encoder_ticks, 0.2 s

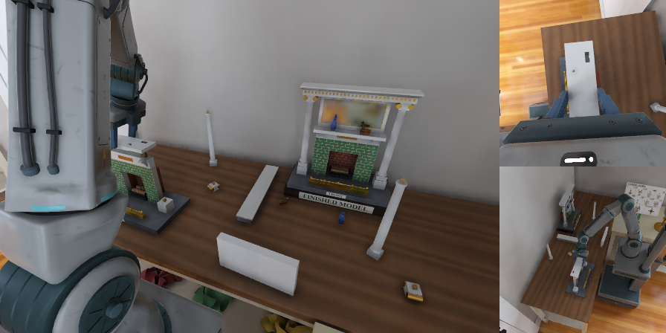R joints 1 19 40 111 10 39 -58, 439 329 235, 2 41 -91, 100 -4 0, 55. Torso joints 529. Base. Camera -16 -258 525, 79 33 -52, 37 -93 -2
2060,2269,2507,3305,2158,2497,1383,55,529,0,0,2048

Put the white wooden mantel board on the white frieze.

2061,2258,2514,3330,2167,2482,1383,45,529,0,0,2048
